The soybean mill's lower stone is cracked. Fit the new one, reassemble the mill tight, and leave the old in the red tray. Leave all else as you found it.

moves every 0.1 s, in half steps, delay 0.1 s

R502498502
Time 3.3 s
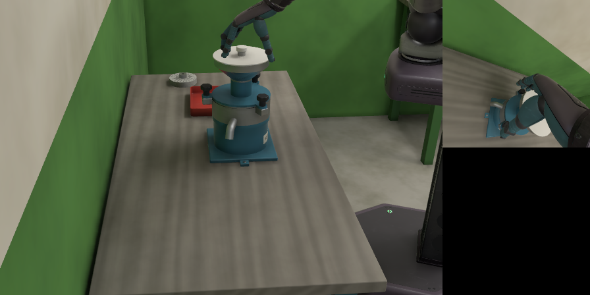C528 R517615579500600500405500532096t515488623i521606624m504606625r487607622l472604602e625551609

B501499504
B503498514
B506497528
B509495541
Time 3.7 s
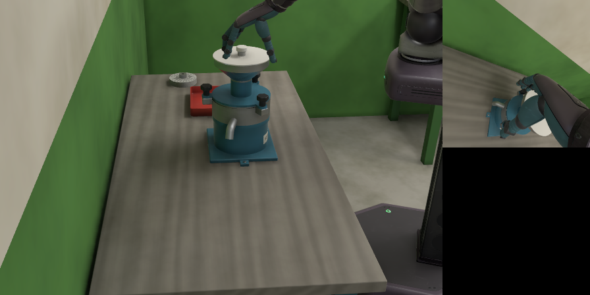C528 R519615576500600500405500530096t515488623i521606624m504606625r487607622l472604602e626551608

B511493553
B513492562
B514492569
B515491573
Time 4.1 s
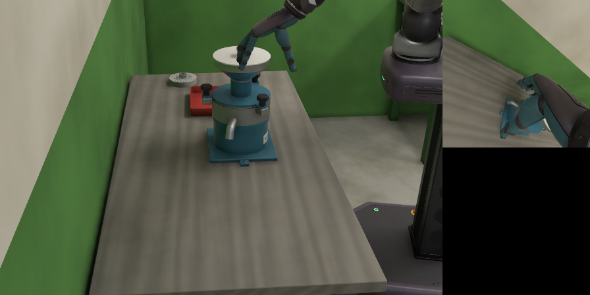C528 R530615557500600500401500513096t515488623i521606624m504606625r487607622l472604602e629551607

B516491575
B516491573
B515492569
B513493563
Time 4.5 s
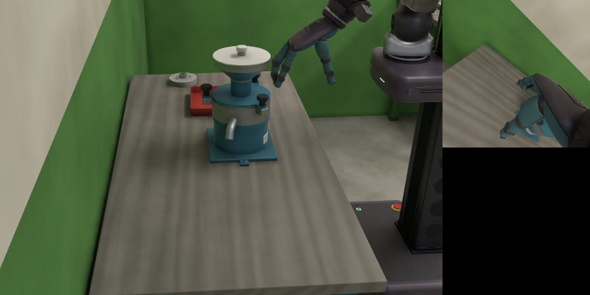C528 R549615534500600500400500491096t515488623i521606624m504606625r487607622l472604602e635551605

B511494554
B509494542
B506496529
B503498516
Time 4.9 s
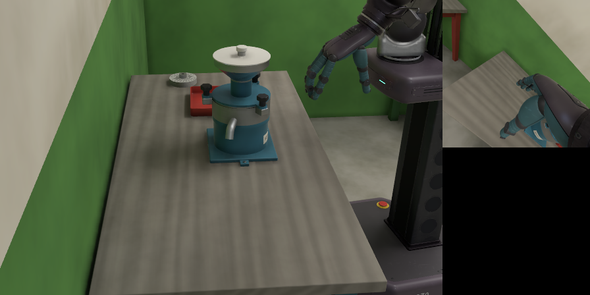C528 R564615522500600500403500476096t515488623i521606624m504606625r487607622l472604602e639551605

hold
hold
hold
hold
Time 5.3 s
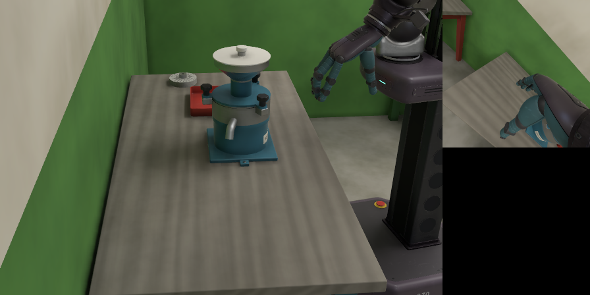C528 R566615521500600500403500475096t515488623i521606624m504606625r487607622l472604602e640551605

hold
Rt500497499i500504498m500502499
Rt500489495i500513494m500508496r500505498l500502499
Rt500482489i500518488m500515490r500513492l499508495
Rt500481486i500519486m500517487r500516489l499514489
Rt500487488i500513488m500513489r500515489l499515487
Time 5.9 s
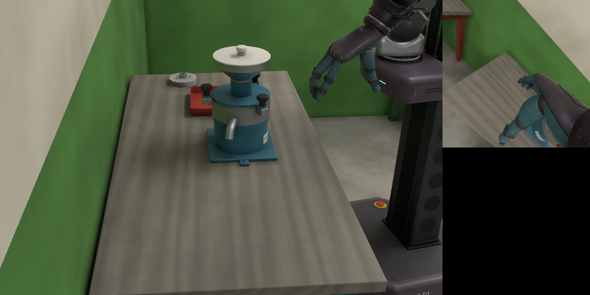C528 R566615521500600500403500475096t515477618i521617619m504615621r487613619l472607601e640551605

Rt498493494m500510493r500509492
Rt500497497m500505496r500507494l499505494
Rl499505494
R498498506r500503498
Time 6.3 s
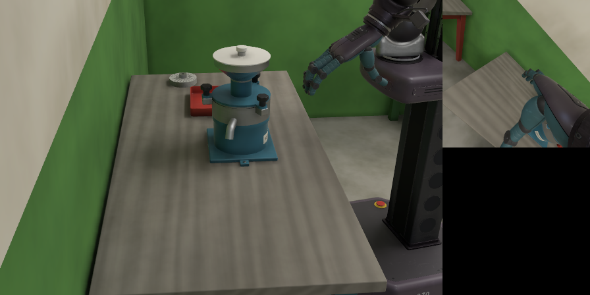C528 R566615521500600500403500475096t514464607i521629607m504630609r487628607l471621588e640551605

R487496521500498498500
R470492541502498496500
R447488567502496492500
R432486585503494488500
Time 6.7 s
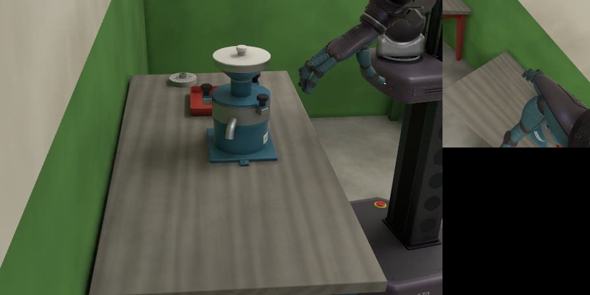C528 R564615523501600501403501474096t515463606i521630607m504630608r487631605l469625583e639550606

R421486600503494484500
R419486604505494482500
R419486606505496480500
R419486606505496478500
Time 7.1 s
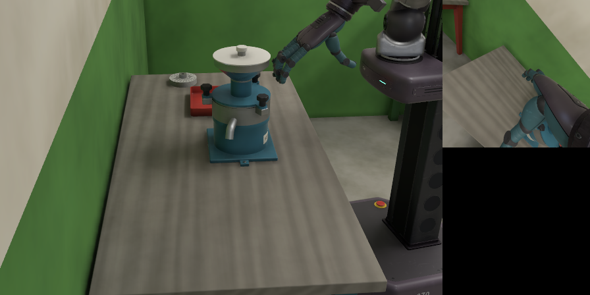C528 R551613538509600503405510471096t515463606i521630607m504630608r487631605l469625583e630545613

R417486606507496476500
R417488606507496476500
R417490606507496476500
R419490606507498476500
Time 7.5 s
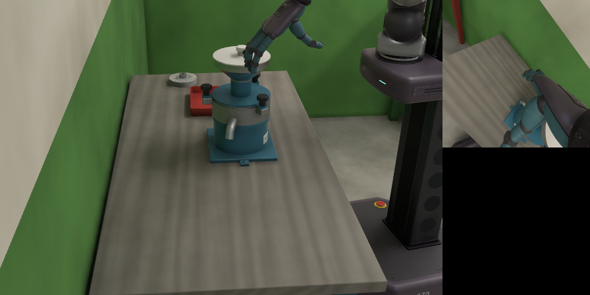C528 R537611556523597508408524469096t515463606i521630607m504630608r487631605l469625583e618544618

R419490608507498476500
R421492608507498476500e416532506
R421494608507498478500
R421496608507498478500
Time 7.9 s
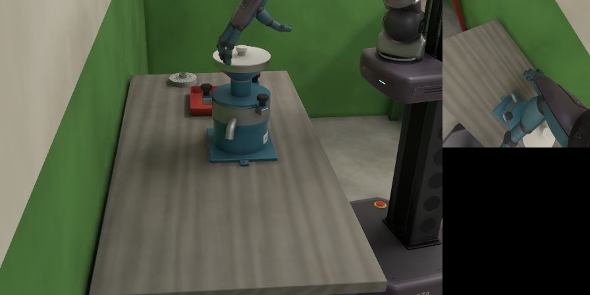C528 R522609574537592513413539469096t515463606i521630607m504630608r487631605l469625583e605547620

R423498610507498480500
R425502612507500480500
R433506609505500482500
R443512601505500484500
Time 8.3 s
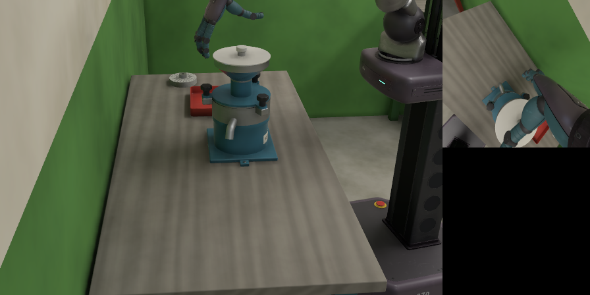C528 R508609592548586517419551471096t515463606i521630607m504630608r487631605l469625583e588555623

R466520582
R485524559502500494500
R499518532502500496500
hold
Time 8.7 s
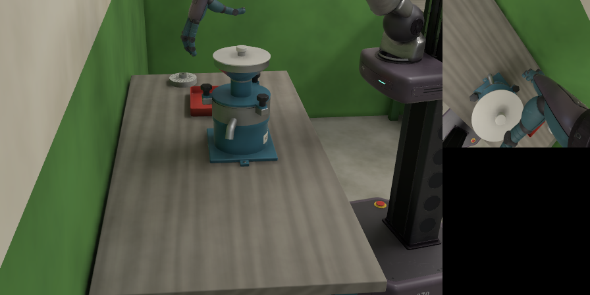C528 R500612607554582519423558472096t515463606i521630607m504630608r487631605l469625583e578561628

hold
R502500502
hold
hold
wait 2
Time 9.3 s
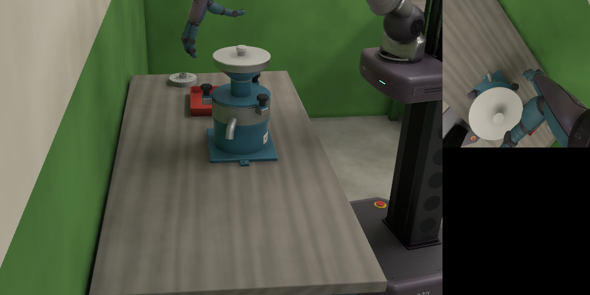C528 R500613609555581520424559472096t515463606i521630607m504630608r487631605l469625583e578561629

R504498504
hold
hold
hold
R518522509t500504504i500495504m500495504r500495505l501496505
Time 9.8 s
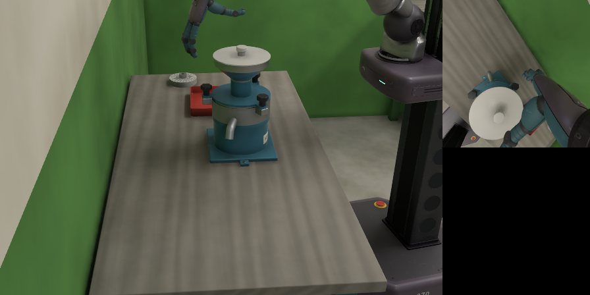C528 R501613609555581520424559472096t515463606i521630607m504630608r487631605l469625583e578561629

R535546514t500505505i500495505
R549564520i500495504m500496504r500494505l501495505
R549566520t500503503i500495504m500496504r500493505l502495505
R541556518t500503502i500494504m500496504r500493505
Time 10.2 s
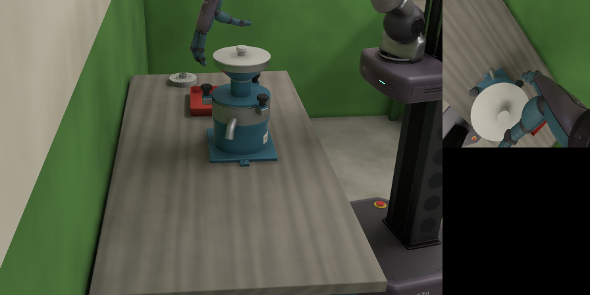C528 R506621611556581520424559472096t515468611i521624612m504625613r487625610l471620589e583557628

R531542515t500503502i500495504m500495504r500494504
R518524509t500503502i500495504m500495504r500494504l500497503
Rt500503502i500495503m500495503r500495503l500497503
Rt500503502i500494504m500495504r500495503l500496503
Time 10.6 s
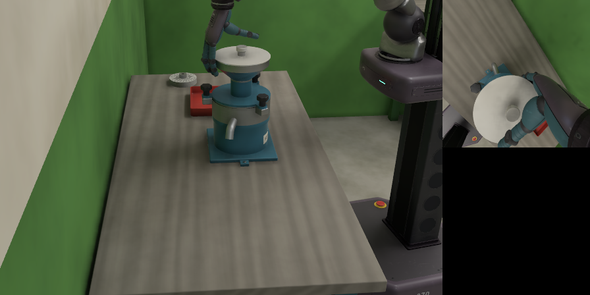C528 R511628613555581520424559473096t515472614i521618617m504619618r487616616l472616593e588553628

Rt500504502i500499500m500495503r500495503l500496504
Rt500505503i500501499m500495503r500495503l500496504
Rt500505503i500501499m500494503r500495503l500494504
Rt500504503m500495503r500495502l500496503
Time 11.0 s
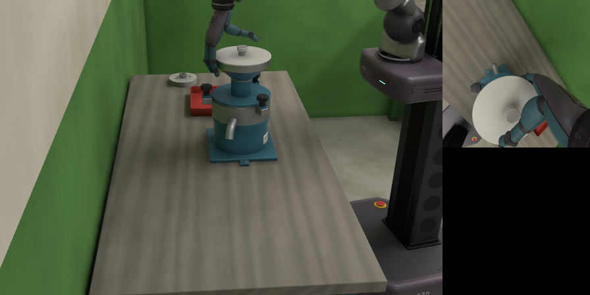C528 R511628613555581520424559473096t515478617i521616618m504612622r488610620l472611598e588553628

Rt500504503i500501500m500495503r500495501l500492505
Rt500503502m500495502r500495500l500495503
Rt500507503m500495501r500494500
Rt500507503m500495500r500494500l500496502
